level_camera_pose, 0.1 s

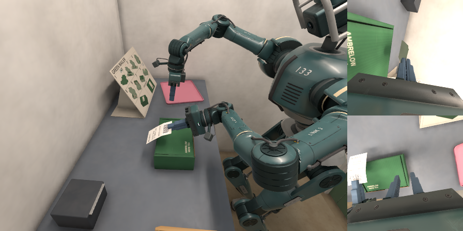R -1 420 736, -10 99 -4, 1 4 100, 28. L -1 457 562, -93 36 3, -36 -93 1, 0. Base. Camera 615, 1 58 81, 100 -2 0
R500605434490599496501504600028 L500614390407536503464407501000 B500500500

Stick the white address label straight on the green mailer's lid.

R495606429497600499502501600028 L508615401406534502466406501000
